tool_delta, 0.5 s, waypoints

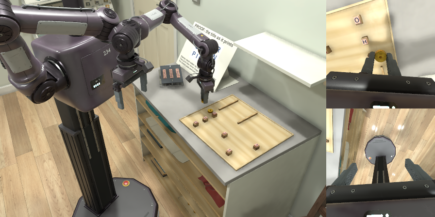R -128 578 812, 0 100 0, -59 0 -81, 110. L 172 894 1209, 0 100 0, -25 0 97, 26. Base. Camera 1004, -3 62 79, 100 4 0

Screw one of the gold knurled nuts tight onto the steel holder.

R500500500500500500500 L544680503499500445489
